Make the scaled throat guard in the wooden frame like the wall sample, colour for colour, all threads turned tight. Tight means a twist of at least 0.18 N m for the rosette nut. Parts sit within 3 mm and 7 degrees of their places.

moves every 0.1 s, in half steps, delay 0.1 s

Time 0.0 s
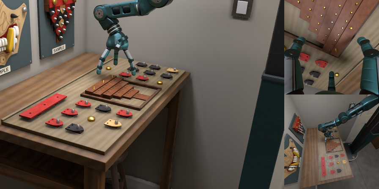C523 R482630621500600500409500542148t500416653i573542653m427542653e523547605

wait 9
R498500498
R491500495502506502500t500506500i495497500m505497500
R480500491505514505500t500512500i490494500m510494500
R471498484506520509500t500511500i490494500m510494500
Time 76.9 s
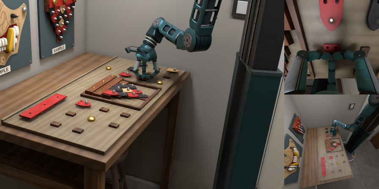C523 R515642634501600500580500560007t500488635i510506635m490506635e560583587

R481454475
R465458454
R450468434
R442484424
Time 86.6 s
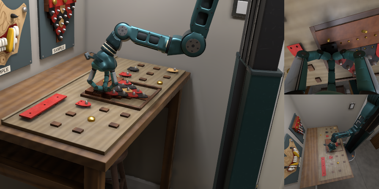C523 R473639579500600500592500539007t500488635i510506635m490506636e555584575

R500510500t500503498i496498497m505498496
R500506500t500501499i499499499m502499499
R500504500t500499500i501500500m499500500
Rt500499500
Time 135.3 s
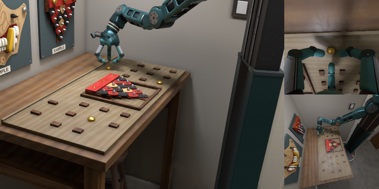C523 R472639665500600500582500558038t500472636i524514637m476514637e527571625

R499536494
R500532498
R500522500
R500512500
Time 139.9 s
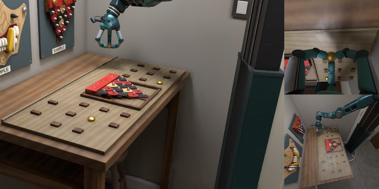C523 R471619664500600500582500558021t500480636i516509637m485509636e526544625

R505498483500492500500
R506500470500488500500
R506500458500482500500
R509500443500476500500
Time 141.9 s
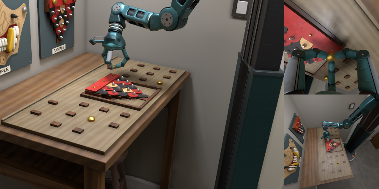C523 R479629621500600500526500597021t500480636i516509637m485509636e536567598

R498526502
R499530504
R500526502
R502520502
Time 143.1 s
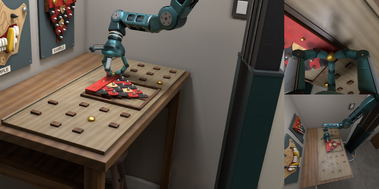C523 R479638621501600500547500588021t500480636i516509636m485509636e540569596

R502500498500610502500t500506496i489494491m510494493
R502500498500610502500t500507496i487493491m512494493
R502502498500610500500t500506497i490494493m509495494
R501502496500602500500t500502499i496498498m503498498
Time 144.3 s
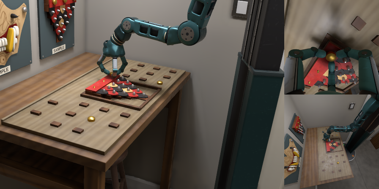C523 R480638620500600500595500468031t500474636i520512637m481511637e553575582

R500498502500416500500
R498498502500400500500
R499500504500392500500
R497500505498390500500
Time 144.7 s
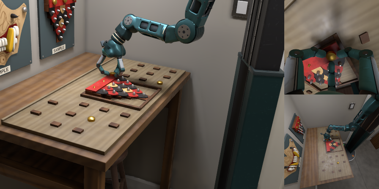C523 R480638621501600500595499532032t500475636i521512637m479512637e548573589

R496500503498390500500
R498498502500388500500
R498498502500388500500
R498500500500390500500
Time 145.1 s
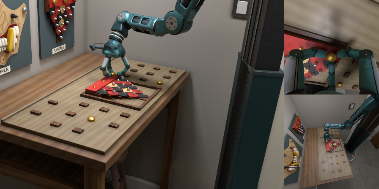C523 R479638621500600501540499592032t500475636i521512637m479512637e536566598

R498500498500390500500
R498500498500388498500
R498498500500390498500
R498498498500390500500
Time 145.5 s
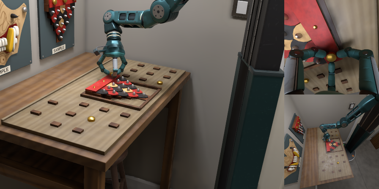C523 R479638621500600501459500591032t500475636i521512637m479512637e522557603

R497500496500390500500
R497500496500388500500
R500498498500388500500
R500500498502390500500
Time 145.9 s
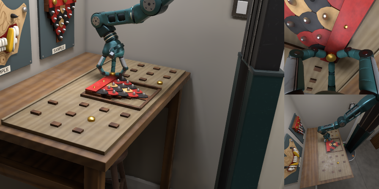C523 R479638621499600500405499531032t500475636i521512637m479512637e517555598

R502500498502390500500
R502500498502390500500
R502500500502390500500
R502500500500390498500
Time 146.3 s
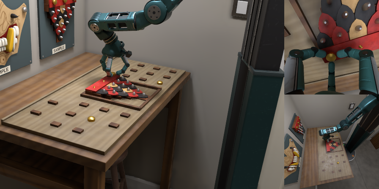C523 R479638621499600500413499451032t500475636i521512637m479512637e525563589

R502500500500390498500
R502500498500388500500
R502500500500390502500
R502500500500390502500
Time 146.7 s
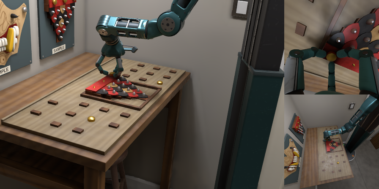C523 R479638621500600499478499402032t500475636i521512637m479512637e539571583

R502500500500390502500t500504501i497498500m503498500
R502500500500394500500t500505501i495497500m505497500
R502500502502404502500t500505500
R500500502502438502500t500499500i495497500m505497500
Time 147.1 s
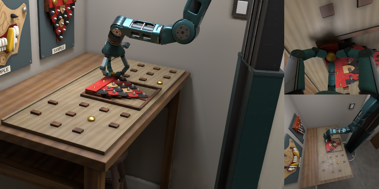C523 R479637621501600499555499417025t500479637i518510637m482510637e550575581

R500502500500480502500i500500499m505497499
R500502500500534500500t500503498i495497497m504497497
R500502500500578498500t500507496i490494493m509495493
R498502500500600500500t500510494i487493491m512493491
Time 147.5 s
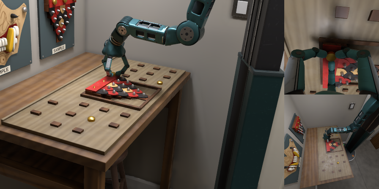C523 R479638620500600500554500416022t500479636i516509637m484509637e549574581

R498500502500608500500i487493491m512493491
R498500502500610500500
R498500502500610500500
R500500502500612500500
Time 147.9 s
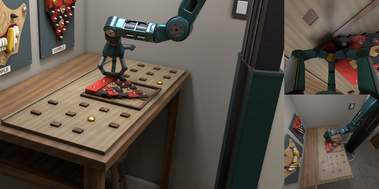C523 R479638620499600500478500403021t500480636i516509636m484509636e536570584

R500500502500612498500
R500500502498612498500
R500500500498610500500
R502500500498612500500
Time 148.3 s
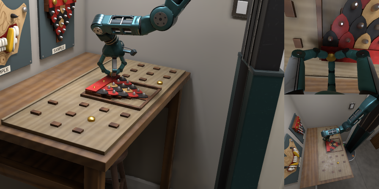C523 R479638621499600501413500451021t500480636i516509636m484509636e522561591

R502500500498612498500
R502500500500610498500
R502500500500610500500
R502500500498612500500
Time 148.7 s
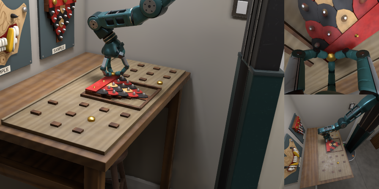C523 R479638621500600501405500531021t500480636i516509636m484509636e517554600

R502500498498612500500
R502500498500612500500
R502500498500610502500
R502500498500610502500
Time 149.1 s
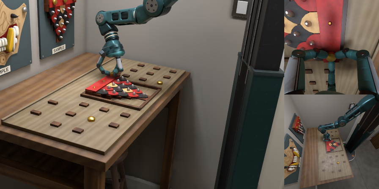C523 R479638621501600500460500592021t500480636i516509636m484509636e525559603

R502500498500612502500
R502500498500612502500
R502500498502612502500
R500500498502612502500i487494491
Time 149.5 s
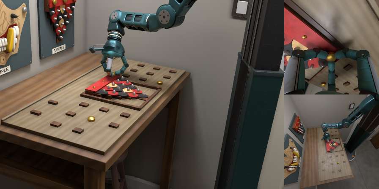C523 R479638621501600499540500592021t500480636i516509636m484509636e539568597

R500500498502612502500i487494491
R500500498502610502500i487494491
R500500500502610502500t500508496i488495492m511494492
R500500500502606502500t500503498i494497497m505497497
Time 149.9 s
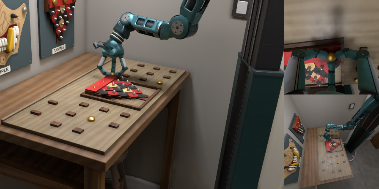C523 R479638621501600499595499532021t500480635i516509636m485509636e549574587

R500500500502600502500t500499500i500500501m500500501
R498500500504580501500i501501500m499501500
R498500502504544501500t500499500i502501500m498501500
R498500502t500498499i502501499m498501499
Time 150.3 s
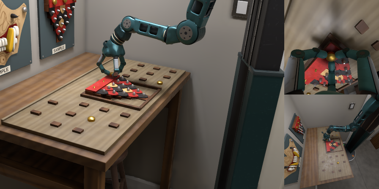C523 R479638620501600499595499469024t500478636i517510637m483510637e553575582

Rt500497500i503501500m497502500
Rt500497500i502501500
Rt500499500i502501500m498501500
R500498500500498500500m498501500
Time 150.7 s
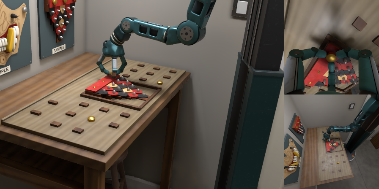C523 R479638621500600500594500466030t500475636i520511637m480511637e553575582

R500498500500468500500t500501501i501501500
R500500500500432500500
R500500502500410500500
R500500502500398500500
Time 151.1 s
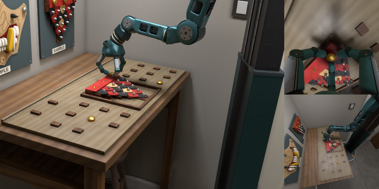C523 R479638620501600500600499499032t500476636i521512637m479512637e551574585

R498500502500390502500
R498500500498388502500
R498498500500388500500
R498500502500390500500
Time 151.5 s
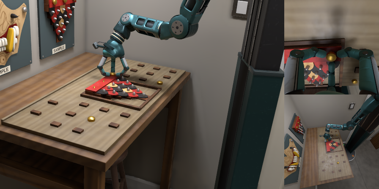C523 R479638621500600500569500572032t500476636i521512637m479512637e542570594

R498500502500390498500
R500500500500388498500
R500498500500390500500
R500498500500390500500
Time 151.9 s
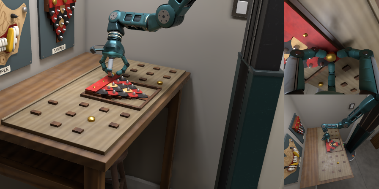C523 R479638621500600500493500600032t500476636i521512637m479512637e528561602

R498500498500390498500
R498500498500390498500
R498498498500388500500
R500500498500390500500
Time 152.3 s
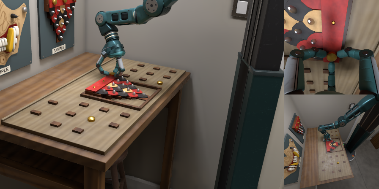C523 R479638621500600500422500562032t500476636i521512637m479512637e518554601

R500500498500390500500
R502500498500388500500
R502500500502388500500
R500500500502390500500
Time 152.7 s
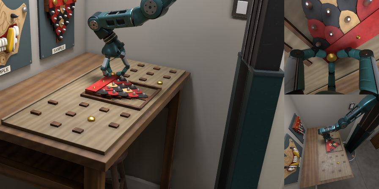C523 R479638621499600500401499484032t500476636i521512637m479512637e520559593

R500500498502390500500
R502500498500390500500
R502500500500390500500
R502500500502390500500
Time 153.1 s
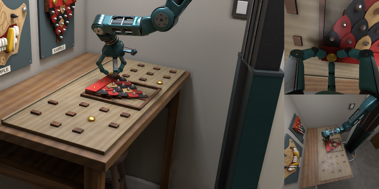C523 R479638621500600499445499416032t500476636i521512637m479512637e533568585

R502500500502390500500
R502500500500390500500
R502500500500392500500t500505500i496497500m505497500
R502500500500394502500
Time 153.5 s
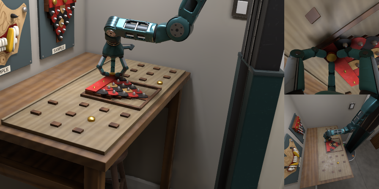C523 R479638621501600500525500403032t500476636i521512637m479512637e546574581

R500500502500410502500t500505500i495497500
R500500502500450502500t500499500i495497500
R500502500500496500500t500500499i499499499m502499499
R502502500500548500500t500503497i494497495m507496495
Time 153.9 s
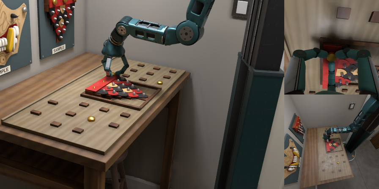C523 R479638621500600500569500428024t500479637i516509637m482510637e551575581

R500502500500586500500t500508495i491495492m512493492
R498502500500604500500t500507496i491495494m511494493
R498500500500610500500t500507496i491495495m511493493
R498500502500612500500t500508496i490494494m512493492
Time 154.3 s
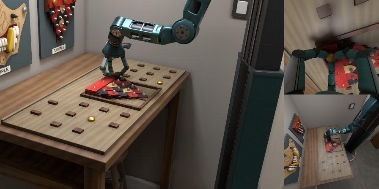C523 R479638620499600500513500401022t500480636i515509635m483510636e542572582

R498502502500612498500t500509495i489494493m513492491
R498502502500612498500
R500502502498610498500
R500500502498612498500
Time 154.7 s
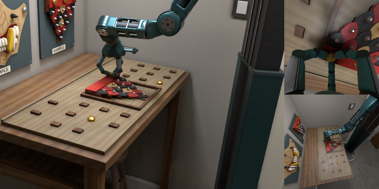C523 R479638620499600501435500424022t500480636i515509635m483510636e527565587

R500500502498612498500
R500502502498612500500
R500500502498612500500
R502500502498612498500
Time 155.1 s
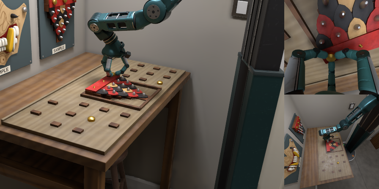C523 R479638621499600501400499496022t500480636i515509635m483510636e518556596

R502502502498612498500
R502502502498612500500
R502500500498612502500
R502500500498612502500
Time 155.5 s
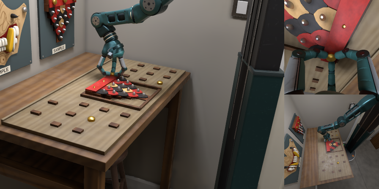C523 R479638621500600501430500571021t500480636i515509635m483510636e520556602

R502502500498614502500
R502502500498614502500m513491490
R502502498498612502500m513491490
R502502498498612502500m512491490
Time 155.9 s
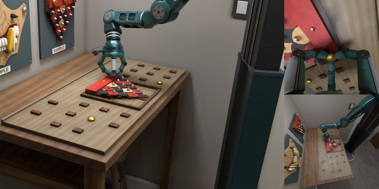C523 R479638621501600501506499600021t500480636i516509636m483510636e533564600

R502502498498612502500m513491490
R502502498498612502500m512491490
R502502498500612502500m512491490
R501502496500612502500m512491490
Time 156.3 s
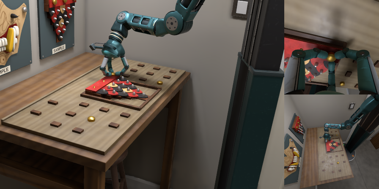C523 R479638621501600500578499563021t500480636i516509636m483510636e545572591

R499500496500612502500t500506497i492495495m510493493
R499500496500604502500t500502499i497498498m503497498
R499502496500596502500t500499500i501500500m499500500
R497502496502568502500m499501500
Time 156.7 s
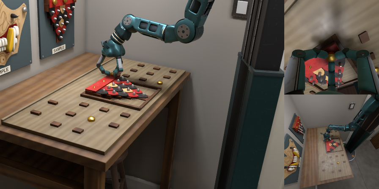C523 R479638621501600499599499488022t500480636i516509636m483510636e552575583

R498500498502532502500t500498500i502501500m498501500
Rt500497500i502501500m498501500
Rt500497500m497502500
Ri502501500m498501500
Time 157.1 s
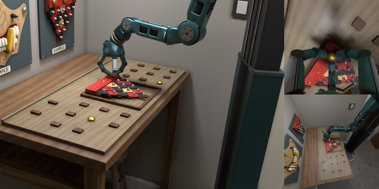C523 R479638621500600500594500466028t500477636i518511636m481511637e553575582

R500500500500476500500
R500500500500438500500
R500500500500412500500i501501500m499500500
R500500500500398500500
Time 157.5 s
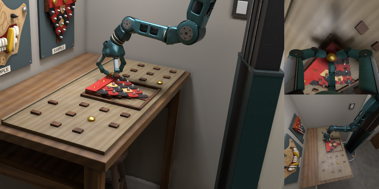C523 R479638621500600500600500496031t500476636i520511636m480512637e551574585

R498500502500392500500
R498500502498390500500
R498500502498388500500t500500501
R498498502500388500500
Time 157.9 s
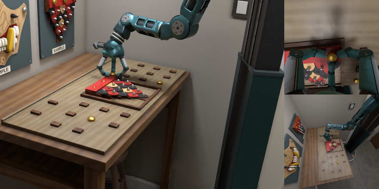C523 R479638621500600500572500569032t500475636i521512636m479512637e542570594

R498498502500390500500
R498500500500390500500
R500500498500388500500
R500500498500388498500
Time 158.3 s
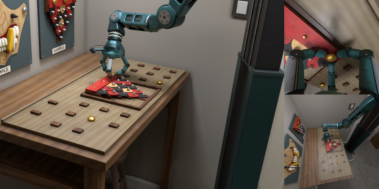C523 R479638621500600501497499600032t500475637i521512636m479512637e529562601

R498498500500390498500
R498498500500390500500
R500500498500390500500
R500500498500390500500
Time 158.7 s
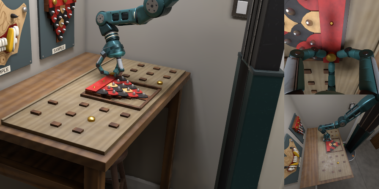C523 R479638621500600500424500565032t500475637i521512636m479512637e518554601

R500498498500390500500
R500500498500390500500
R500500498502390500500
R500500500502388500500
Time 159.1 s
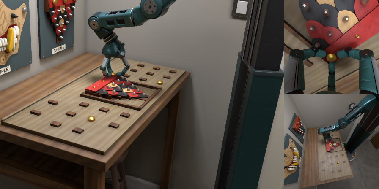C523 R479638621499600500401499488032t500475637i521512636m479512637e520559593

R502500500502388500500
R502500500502390500500
R502500498500390500500
R502500498500390500500
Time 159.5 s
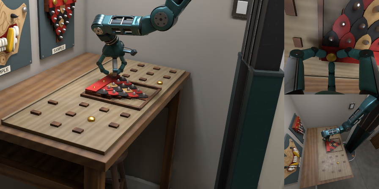C523 R479638621499600500442500418032t500475637i521512636m479512637e532568585

R502500500502390500500
R502502500500390500500
R502502500500390500500t500504500i497498500m504498500
R502500500500394502500t500505500i496498500
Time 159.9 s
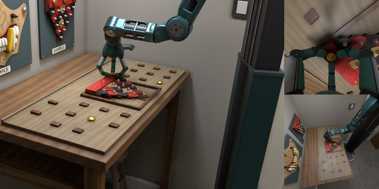C523 R479638621501600499521499402032t500475637i521512636m479512637e546573582

R500500502500406502500t500505500m505497500
R500500502500442502500t500499500i496498501m505497500
R500500500500486502500i500500501m505497500
R500502500500536500500t500503498i495497497m504497497
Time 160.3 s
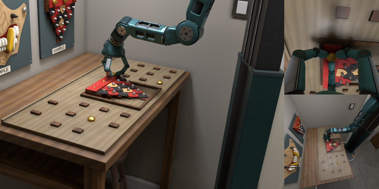C523 R479638621500600500569500428024t500478637i518510637m483510638e551575581

R500502500500576498500t500508496i491495493m508495493
R500500502500598498500t500511494i487493490m512493490
R498500502500608500500
R500500502502612500500i489494493
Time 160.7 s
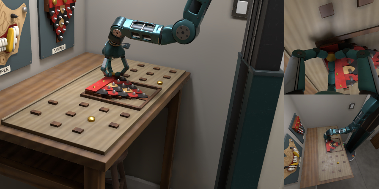C523 R479638620500600499519499402021t500480636i516509636m485509636e543572582

R500498502502610500500
R500500502500610500500
R500500500498612500500
R502500500498612498500
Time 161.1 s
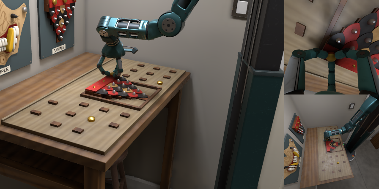C523 R479638621499600500440500420021t500480636i516509636m485509636e528566587

R502500500500610498500
R502498500500610498500
R502498500500612500500
R502498500500612500500
